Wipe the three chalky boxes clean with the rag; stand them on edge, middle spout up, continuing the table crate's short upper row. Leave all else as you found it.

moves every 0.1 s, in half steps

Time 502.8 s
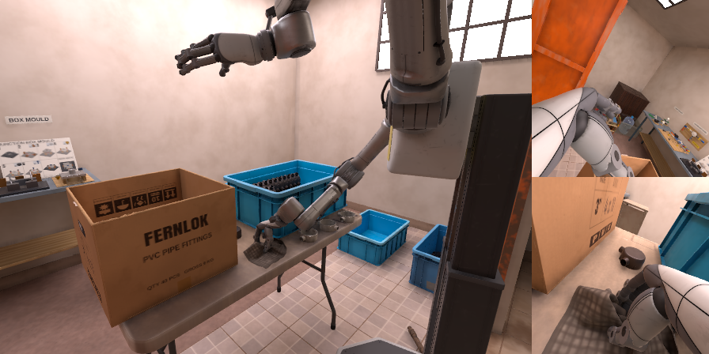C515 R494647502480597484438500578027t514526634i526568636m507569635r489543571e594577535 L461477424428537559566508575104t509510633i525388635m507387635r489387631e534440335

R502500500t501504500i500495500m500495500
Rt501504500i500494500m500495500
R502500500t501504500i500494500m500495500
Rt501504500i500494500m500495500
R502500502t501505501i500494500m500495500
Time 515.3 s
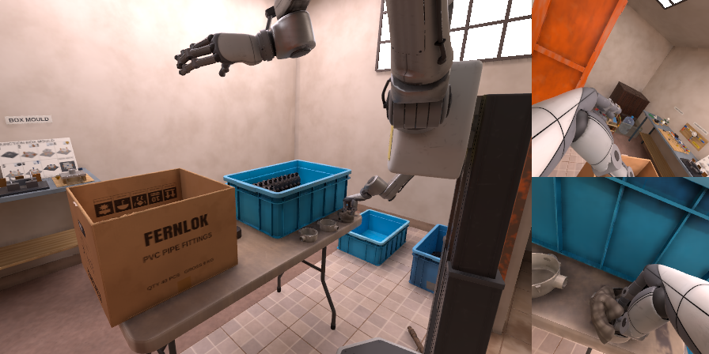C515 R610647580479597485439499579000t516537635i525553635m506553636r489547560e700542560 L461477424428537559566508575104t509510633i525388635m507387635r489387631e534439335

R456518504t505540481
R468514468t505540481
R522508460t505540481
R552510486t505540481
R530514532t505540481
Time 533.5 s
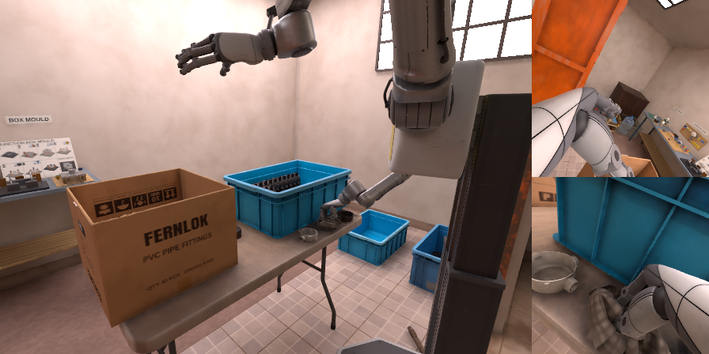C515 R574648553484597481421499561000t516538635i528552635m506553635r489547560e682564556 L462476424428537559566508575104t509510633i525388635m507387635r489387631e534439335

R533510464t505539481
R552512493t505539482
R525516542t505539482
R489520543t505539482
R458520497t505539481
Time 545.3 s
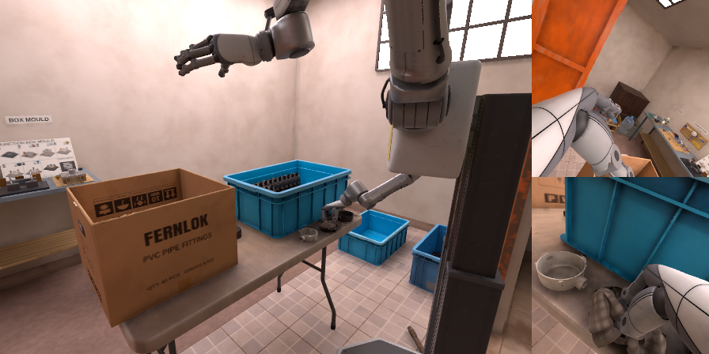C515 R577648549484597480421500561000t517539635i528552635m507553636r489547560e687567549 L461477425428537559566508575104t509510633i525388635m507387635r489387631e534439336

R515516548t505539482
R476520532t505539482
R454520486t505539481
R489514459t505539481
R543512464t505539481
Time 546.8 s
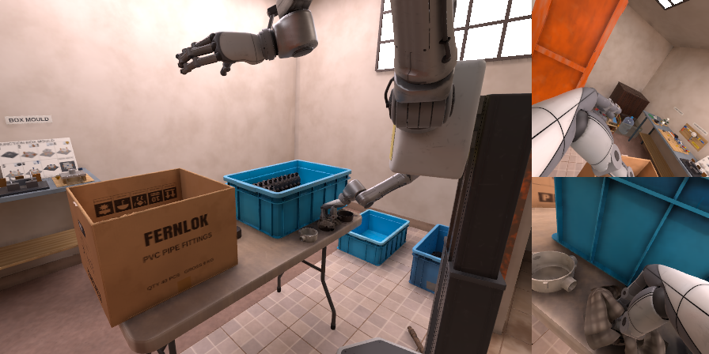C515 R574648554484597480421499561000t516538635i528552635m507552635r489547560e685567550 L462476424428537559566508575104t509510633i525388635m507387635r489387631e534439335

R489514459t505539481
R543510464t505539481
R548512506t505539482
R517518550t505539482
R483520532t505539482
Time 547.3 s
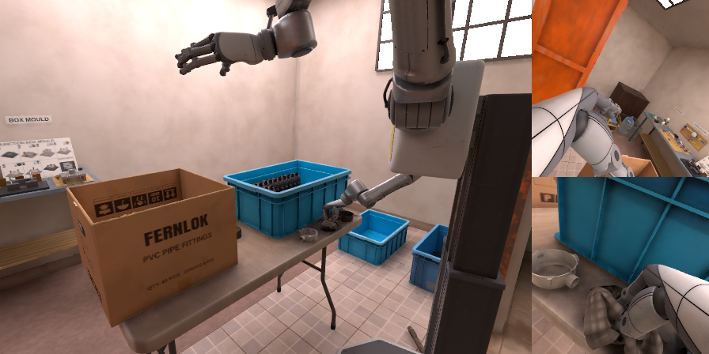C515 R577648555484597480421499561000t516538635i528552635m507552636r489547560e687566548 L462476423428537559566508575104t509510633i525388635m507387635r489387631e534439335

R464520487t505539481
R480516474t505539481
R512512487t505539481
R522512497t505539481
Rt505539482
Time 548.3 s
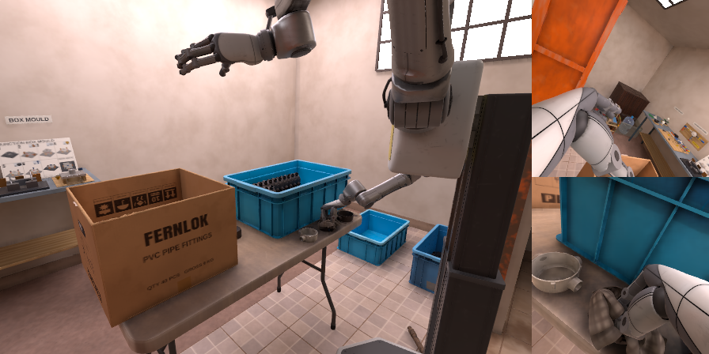C515 R576648552484597479421500561000t516539635i528552635m507553636r489547560e686568548 L461477424428537559566508575104t509510633i525388635m507387635r489387631e534439335

R504486499t505539481
R506472499t505537482m498482489
R506452499t504530488i494488495m498486492r500500499
R502432498t502521493i495492497m499490495
R500422498t502521493
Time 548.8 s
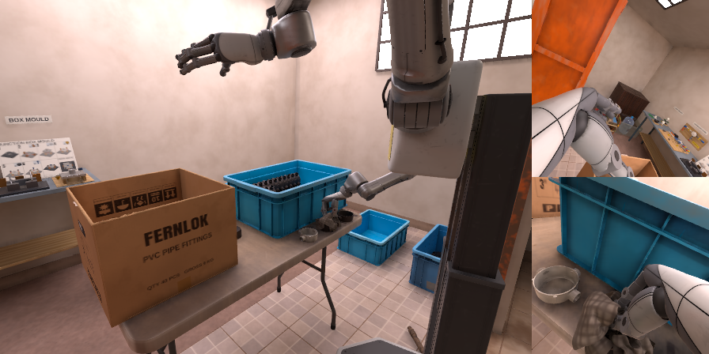C515 R576635552484597480421500561000t516538635i526553635m507553636r489547559e689563551 L461476424428537559566509575104t509510633i525388635m507387635r489387631e534439335

R500422500t503524492i495490496m498489494e505458540
R500428500t503528489i496487494m498487492r500500501
R499440496t504532487i495485493m499486491
R496460491t504534485i494484493m499484491
R494478489500500498500t505537483m497482489
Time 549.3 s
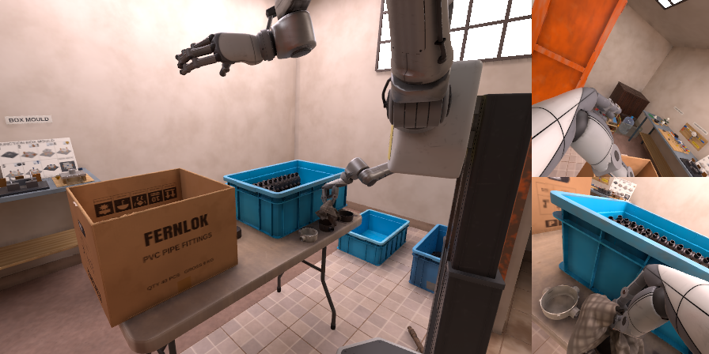C515 R575620551484597480421500561000t516539635i527552635m507553636r489547560e690555559 L461477425428537559566509575104t509510633i525388635m507387635r489387631e534439335

R496490493t504532486i493487494m498484491
Rt503524491i496489495m498489493r500500499
Rt502521493i498489496m499491495
Rt502521493
Rt502520493
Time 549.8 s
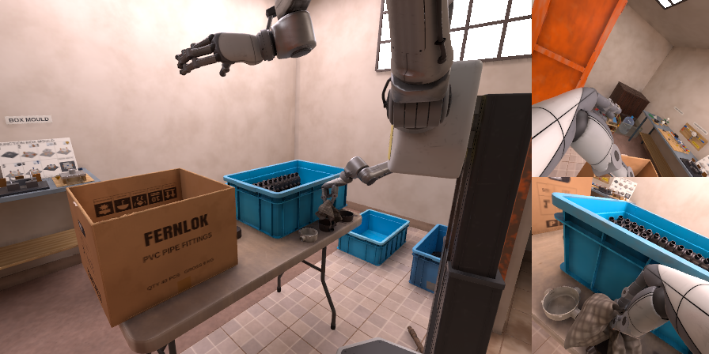C515 R575619551485597479421501561000t516539635i526554636m505552636r489547559e689555559 L461477425428537559566509575104t509510633i525388635m507387635r489387631e534439335

Rt502520493
Rt502520493m501491495r500500501
Rt502520493
Rt502520493
Rt502521493
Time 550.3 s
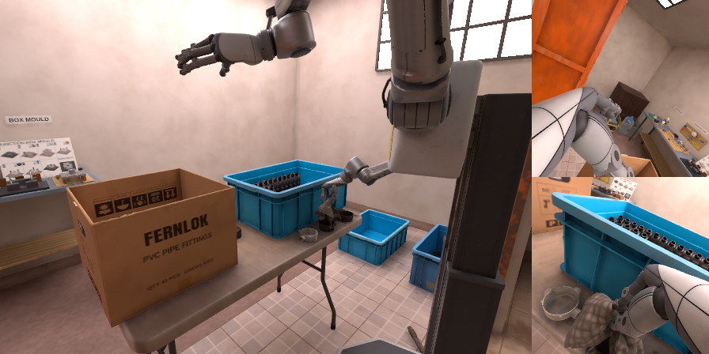C515 R575619551485597479421501561000t516538635i526554636m507553636r489547560e689555559 L461477425428537559566509575104t509510633i525388635m507387635r489387631e534439335

Rt502521493
Rt502521493
Rt502521493
Rt502521493
Rt502521493
Rt502521493
Rt502521493
Rt502521493
Rt502521493
Rt502521493
Rt502521493
Rt502521493
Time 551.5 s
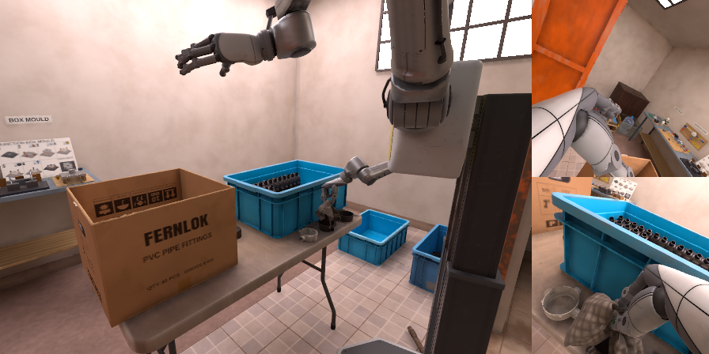C515 R575619551485597479421501561000t516538635i526554636m507553636r489547560e689555559 L461477425428537559566509575104t509510633i525388635m507387635r489387631e534439335

R494500493t502521493
R479500480t502521493
R462500465t502521493
R447500452500498500500t502521493e444550490
R434502443t503523492i497489495m498489494e431558484
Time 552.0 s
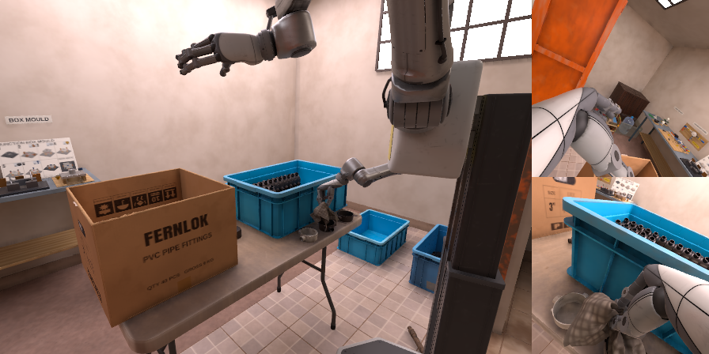C515 R567620544485597479421501561000t516538635i526554636m507553636r489547560e681563557 L461477425428537559566509575104t509510633i525388635m507387635r489387631e534439335

R429502438t503526490i496487494m498488493e423562476
R431506439500500502500t504529488i495486494m499486492e424558472
R436518442t503528488e429552466
R451538453t502520493i496490496m500490495r500500499e445542465
R476560477t502522492i497488495m501490494
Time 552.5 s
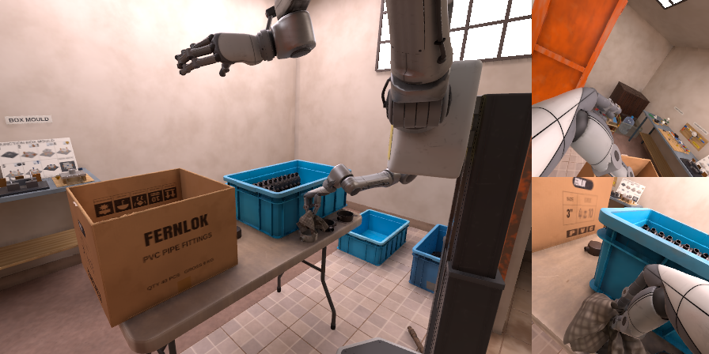C515 R549625528484597480421500561000t517539635i526554636m505552636r489547560e662578549 L461477424428537559566508575104t509510633i525388635m507387635r489387631e534439335

R494570493t503525490i496487494m500488493
R502572498t503529488i495485494m499486492
R502562502t504532486i494484493m496484491r500500501
R502546502t505536484i494482492m496482490
R504536501t504535485i493484493
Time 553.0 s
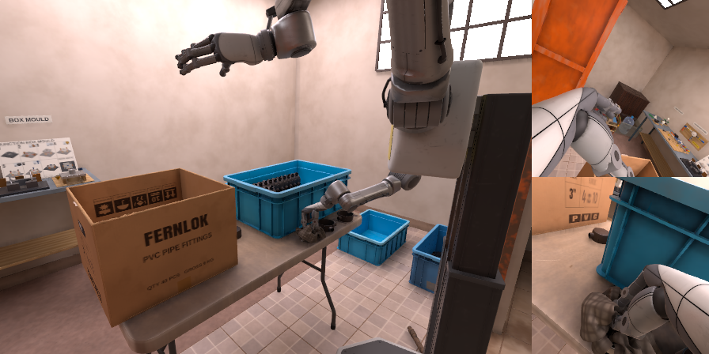C515 R547642527484597479420500561000t516539635i527552635m507553636r489547560e662582542 L461477424428537559566508575104t509510633i525388635m507387635r489387631e534439335

R502530500t503527490i495488495m499487493r500500499e497504495
R502522500t502521493i497490496m499490494
Rt502521493
Rt502521493m502492495
Rt503525491i496489495m501490494r500500501
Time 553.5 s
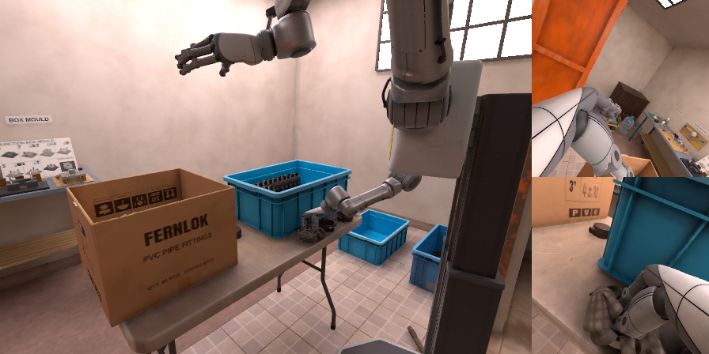C515 R548647527484597479421500561000t516538635i526553635m505552636r489547559e661583541 L461477424428537559566508575104t509510633i525388635m507387635r489387631e534439335

Rt502521493i497491496m501491495
Rt502521493i497490496
Rt502520493
Rt502520493
R502500500t502520493
Rt502520493
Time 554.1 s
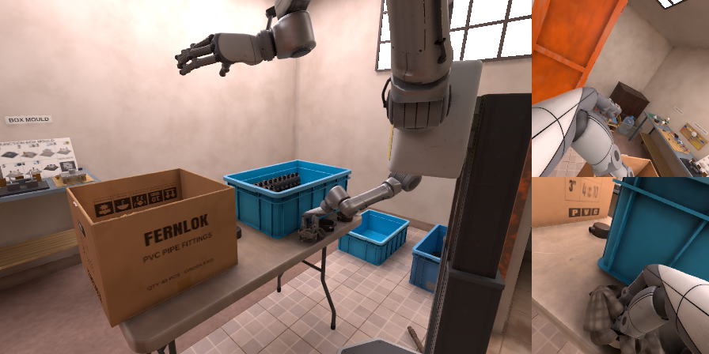C515 R548647527484597479421500561000t516539635i527553635m508553637r489547560e661583541 L461477424428537559566508575104t509510633i525388635m507387635r489387631e534439335

R503502505t502520493
R506508519t502520493
R494512511t502520493
R468512483t503524491i495489495m498488493
R480510465t503528489i495487494m498487492
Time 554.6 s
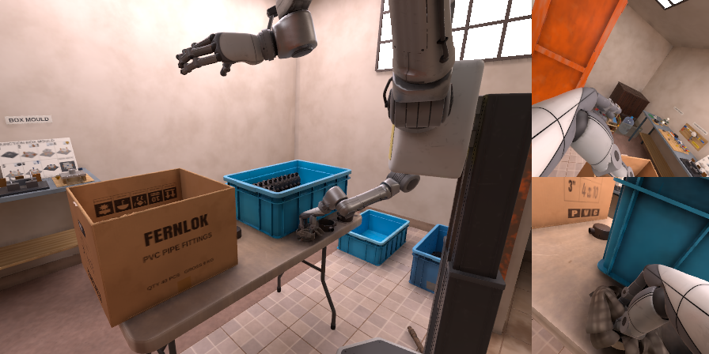C515 R544648527484597480421499561000t516538635i526553635m508553636r489547560e659584540 L462476424428537559566509575104t509510633i525388635m507387635r489387631e534439335

R533508464t504531487i495485493m497485491
R554510492t504534485i494483492m497483490
R527514541t505537483i494481491m499482489
R487518542t505538482i497478490
R454520498t505538482i494480491
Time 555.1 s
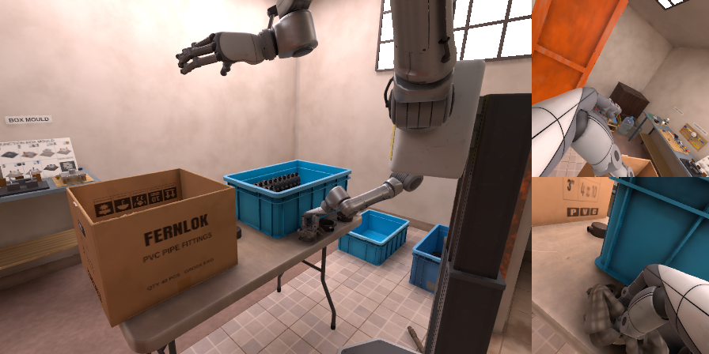C515 R547648529483597480420499561000t517539635i526553635m506552635r489547560e662583540 L462476424428537559566508575104t509510633i525388635m507387635r489387631e534439335

R473516463t505538481i493482491m498482489
R530512461t505539481
R553512490t505539481
R529516541t505538482
R489520543t505538482
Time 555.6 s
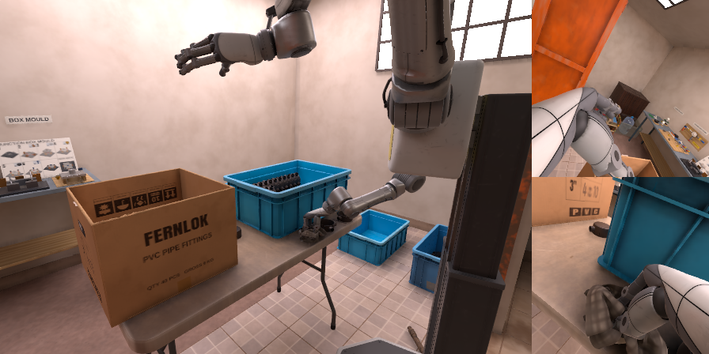C515 R549648529484597480420499561000t517539635i526553635m507552635r489547560e664584538 L462476423428537559566508575104t509510633i525388635m507387635r489387631e534439335

R456520497t505538482
R474516465t505538482
R530512461t505538482
R551512491t505538482
R527516539t505538482
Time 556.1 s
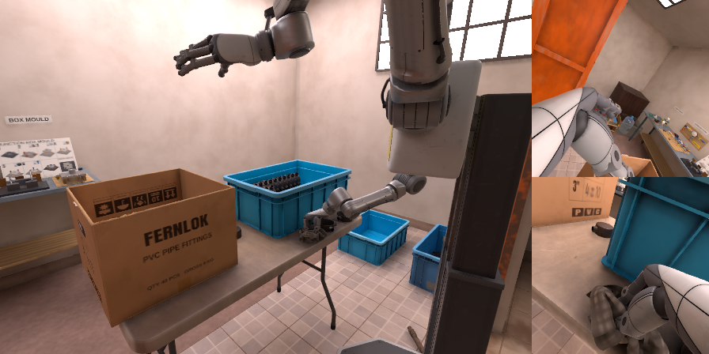C515 R550648525484597480420499561000t517539635i526553635m507553635r489547560e664585535 L461477424428537559566508575104t509510633i525388635m507387635r489387631e534439336

R489520541t505538482
R457520499t505538482
R472516465t505538482
R530512461t505538482
R551512491t505538482
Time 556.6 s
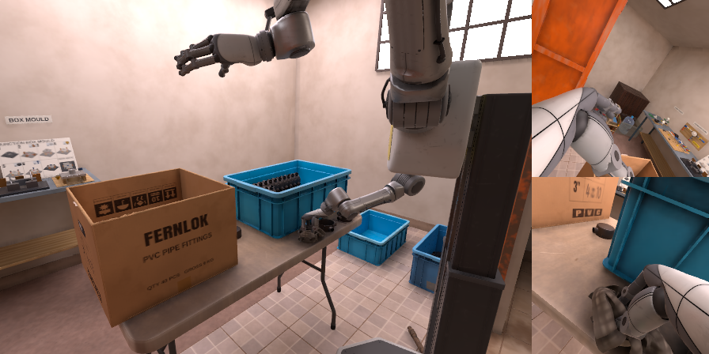C515 R548648524484597480420499561000t517539635i526553635m507553635r489547560e662586534 L460477425428538559566508575104t509510633i525388635m507387635r489387631e534439336

R527516541t505538482
R489520541t505538482
R457520499t505538482
R474516465t505538482
R530512461t505538482
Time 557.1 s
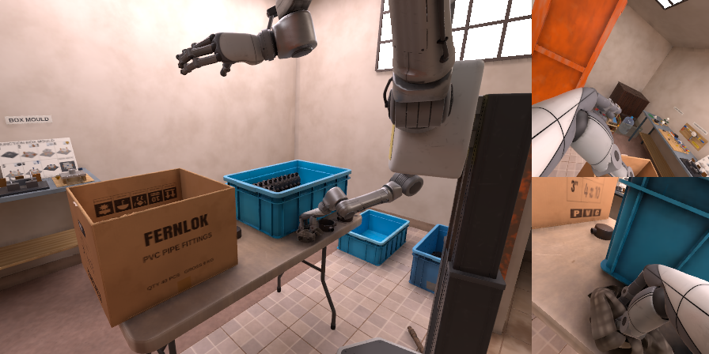C515 R545648525484597480420499561000t517539635i526553635m507553635r489547560e659586534 L461477425428537559566509575104t509510633i525388635m507387635r489387631e534439336

R551512491t505538482
R527516539t505538482
R489520541t505538482
R457520499t505538482
R472516465t505538482
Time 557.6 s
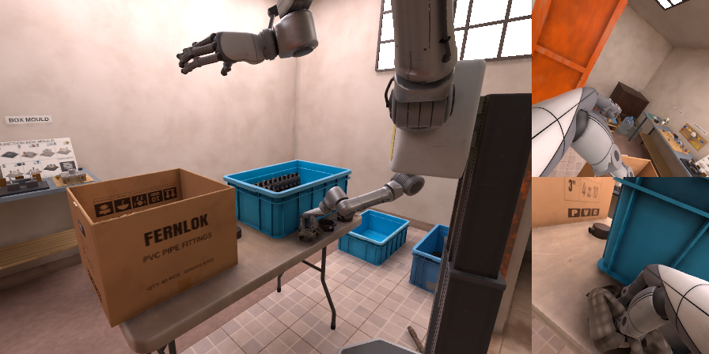C515 R545648527483597480421499561000t517539635i526553635m507553635r489547560e660586535 L462476424428537559566509575104t509510633i525388635m507387635r489387631e534439336

R528512461t505538482
R551512491t505538482
R527516541t505538482
R489520541t505538482
R457520499t505538482
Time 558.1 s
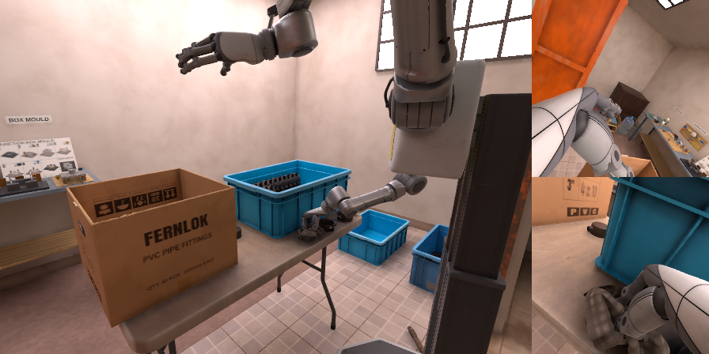C515 R547648529483597480420499561000t517539635i526553635m507552635r489547560e663585535 L462476424428537559566508575104t509510633i525388635m507387635r489387631e534439335

R474516465t505538482
R530512461t505538482
R551512491t505538482
R527516541t505538482
R489520541t505538482
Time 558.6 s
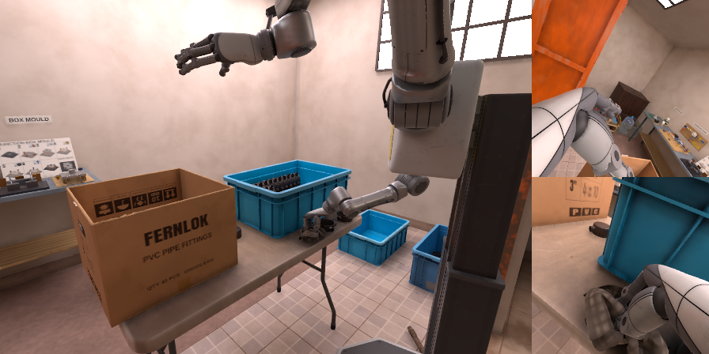C515 R549648529483597480420499561000t517539635i526553635m507552635r489547560e665586533 L462476423428537559566508575104t509510633i525388635m507387635r489387631e534439335

R456520497t505538482
R472516465t505538482
R528512461t505538482
R551512491t505538482
R529516539t505538482
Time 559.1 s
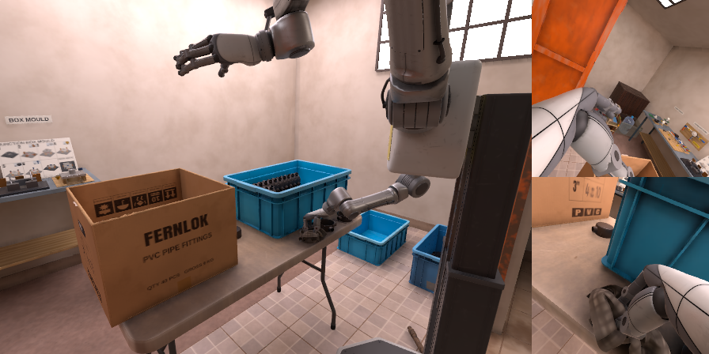C515 R550648525484597480420499561000t517539635i526553635m507553635r489547560e665587530 L461477424428537559566508575104t509510633i525388635m507387635r489387631e534439336

R489520541t505538482
R457522499t505538482
R472516467t505538482
R530512461t505538482
R551512491t505538482
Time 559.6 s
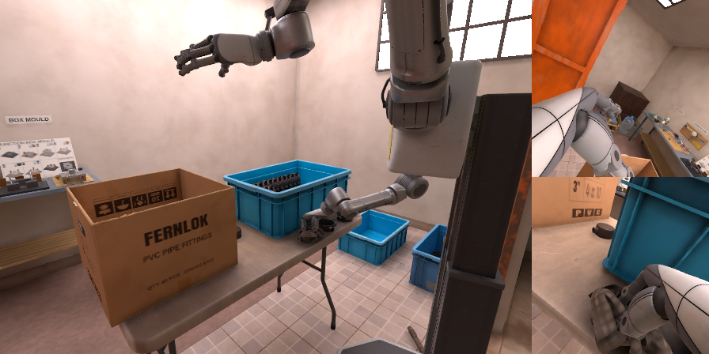C515 R548648524484597480420499561000t517539635i526553635m507553635r489547560e663588529 L460477425428537559566508575104t509510633i525388635m507387635r489387631e534439336

R527516539t505538482
R487520542t505538482
R456520497t505538482
R474518465t505538482
R530512461t505538482
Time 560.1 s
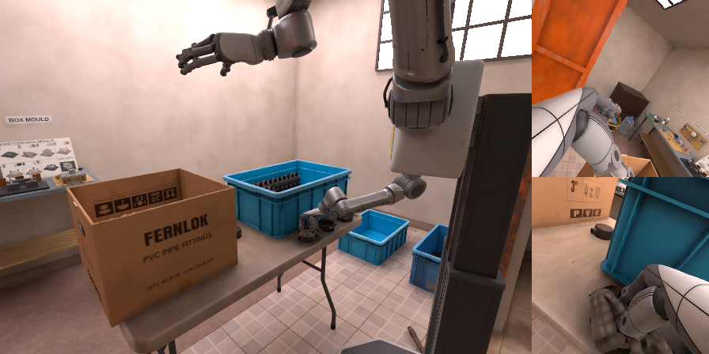C515 R545648525484597480420499561000t517539635i526553635m507553635r489547560e660588529 L461477425428537559566509575104t509510633i525388635m507387635r489387631e534439336

R551512491t505538482
R527516541t505538482
R487520542t505538482
R456522497t505538482
R474516465t505538482
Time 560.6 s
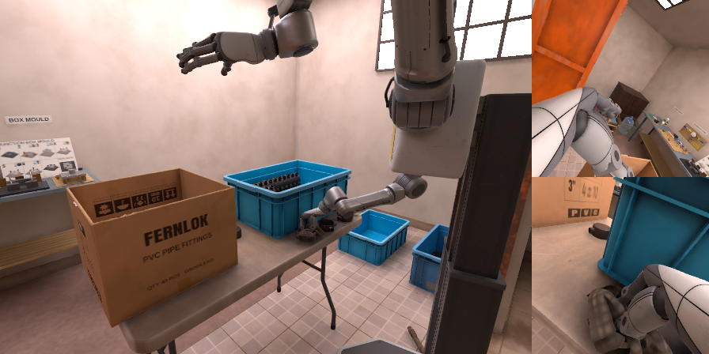C515 R544648527483597480421499561000t517539635i526553635m507552635r489547560e661588530 L462476424428537559566509575104t509510633i525388635m507387635r489387631e534439336

R530512461t505538482
R551512491t505538482
R527516541t505538482
R493520542t505538482
R467522501t505538482
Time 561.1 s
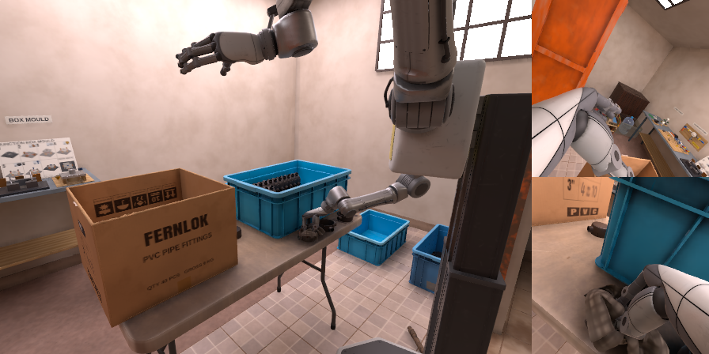C515 R548648529483597480420499561000t517539635i526553635m507552635r489547560e664587530 L462476424428537559566508575104t509510633i525388635m507387635r489387631e534439335

R473518477t505538482
R503514485t505538482
R521512495t505538482
Rt505538482
Rt505538482
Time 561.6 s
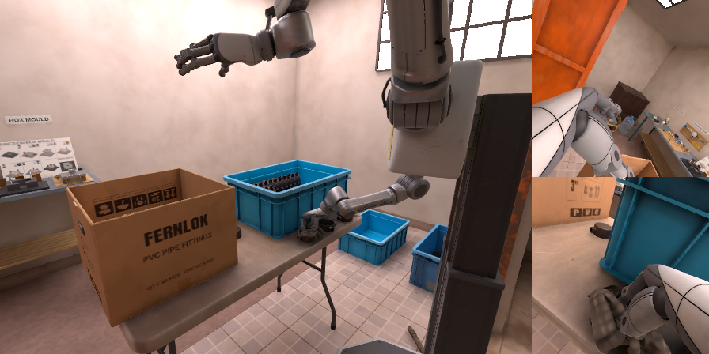C515 R547648526484597480420499561000t517539635i526553635m507553635r489547560e663588528 L461477424428537559566508575104t509510633i525388635m507387635r489387631e534439335

Rt505538482
Rt505538482
Rt505538482
Rt505538482
R506512501t505538482
R507514505t505538482
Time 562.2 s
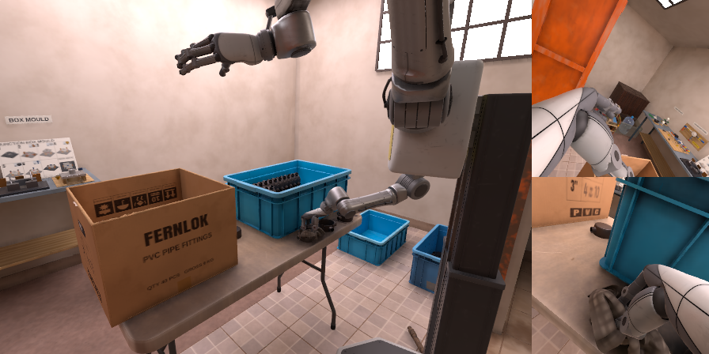C515 R547648526484597480420499561000t517539635i526553635m507553635r489547560e663588528 L461477424428537559566508575104t509510633i525388635m507387635r489387631e534439335

R510514516t505538482
R509516523t505538482
R484518500t505538482
R472516475t505538482
R513514464t505538482
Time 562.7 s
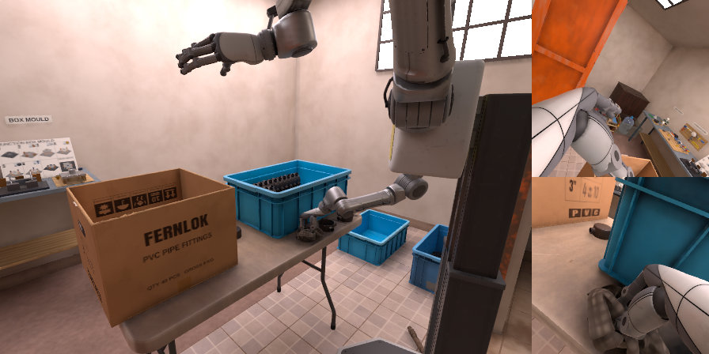C515 R545648527484597480421499561000t517539635i526553635m507552635r489547560e660589527 L462476424428537559566509575104t509510633i525388635m507387635r489387631e534439336

R553512478t505538482
R542516522t505538482
R505520550t505538482
R470522521t505538482
R462520476t505538482
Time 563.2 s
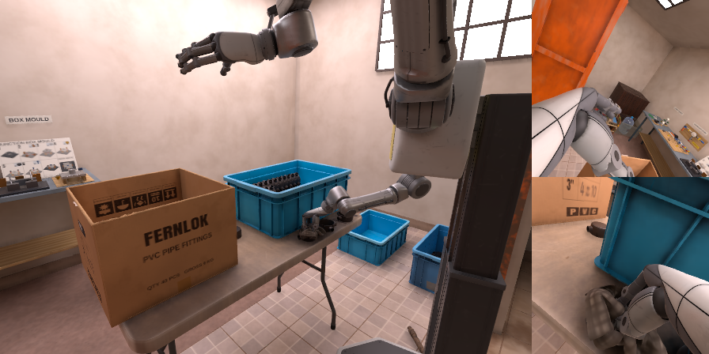C515 R547648529483597480420499561000t517539635i526553635m507552635r489547560e663588528 L462476424428537559566508575104t509510633i525388635m507387635r489387631e534439336

R506514460t505538482
R552512474t505538482
R542514522t505538482
R505520550t505538482
R469522519t505538482
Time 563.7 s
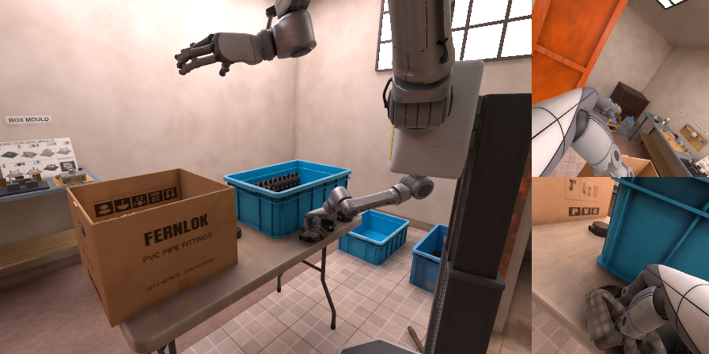C515 R550648529483597480420499560000t517539635i526553635m507552635r489547560e666587528 L462476423428537559566508575104t509510633i525388635m507387635r489387631e534439335

R462518476t505538482
R506514460t505538482
R550512475t505538482
R541514520t505538482
R505518550t505538482
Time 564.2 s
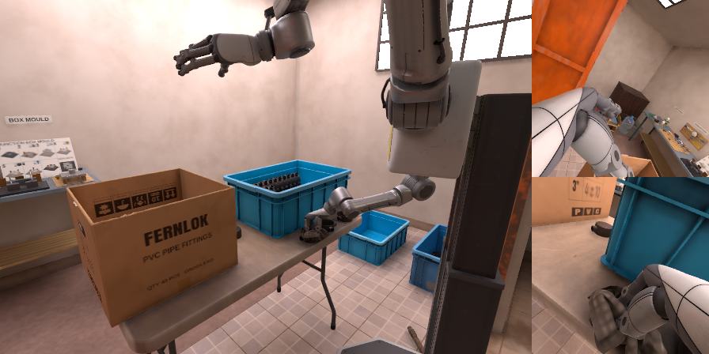C515 R551648526484597480420499561000t517539635i526553635m507553635r489547560e667588525 L461477424428537559566508575104t509510633i525388635m507387635r489387631e534439335

R467522519t505538482
R460520474t505538482
R505514458t505538482
R549512473t505538482
R541514520t505538482
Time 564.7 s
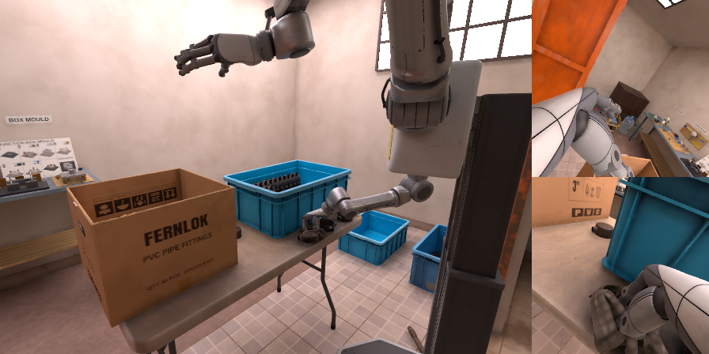C515 R550648525484597480420499561000t517539635i526553635m507553635r489547560e666589522 L460477424428537559566508575104t509510633i525388635m507387635r489387631e534439336

R505520550t505538482
R467522519t505538482
R460518476t505538482
R506514460t505538482
R549512473t505538482
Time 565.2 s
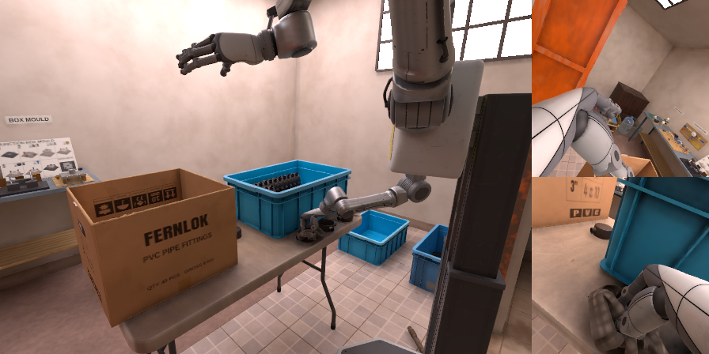C515 R547648526484597480421499561000t517539635i526553635m507553635r489547560e663590522 L461477425428537559566509575104t509510633i525388635m507387635r489387631e534439336

R541514520t505538482
R505518550t505538482
R467520519t505538482
R460518474t505538482
R505514458t505538482
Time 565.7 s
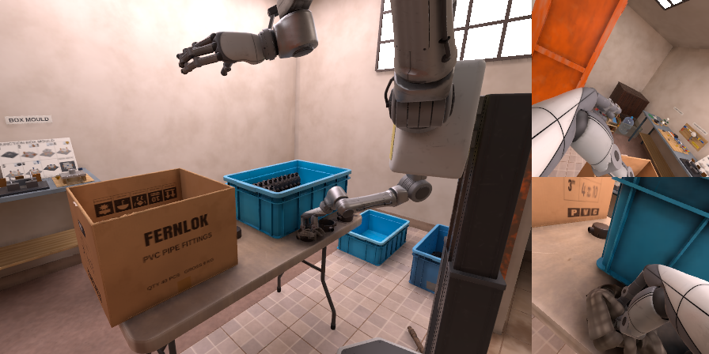C515 R546648527484597480421499561000t517539635i526553635m507552635r489547560e662590523 L462476424428537559566509575104t509510633i525388635m507387635r489387631e534439336

R550510475t505538482
R542514522t505538482
R503518551t505538482
R467520519t505538482
R460518474t505538482
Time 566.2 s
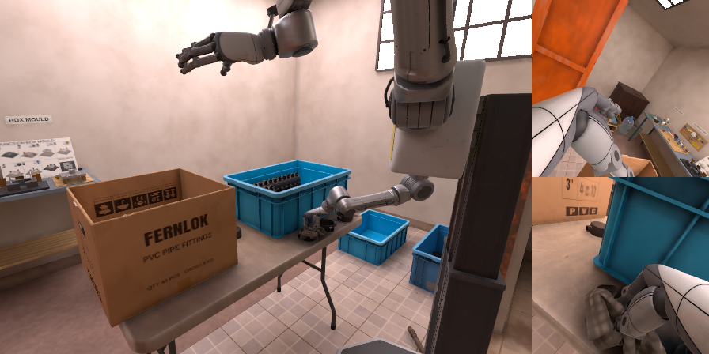C515 R548648529483597480421499561000t517539635i526553635m507552635r489547560e664589524 L462476424428537559566509575104t509510633i525388635m507387635r489387631e534439336

R505514458t505538482
R549512473t505538482
R541514520t505538482
R505518550t505538482
R467520519t505538482
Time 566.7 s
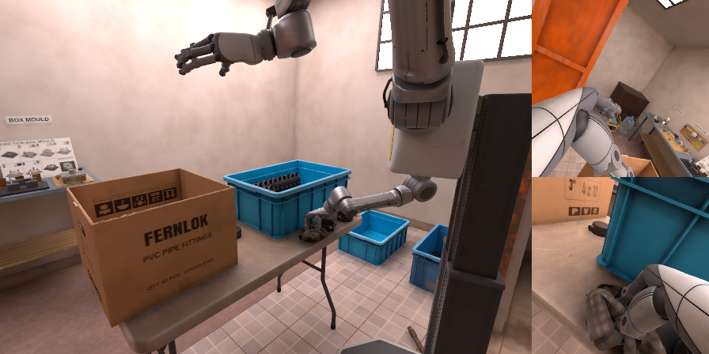C515 R550648529483597480420499561000t517539635i526553635m507552635r489547560e666589523 L462476423428537559566508575104t509510633i525388635m507387635r489387631e534439335

R460518474t505538482
R505514458t505538482
R550512475t505538482
R541514520t505538482
R505520550t505538482
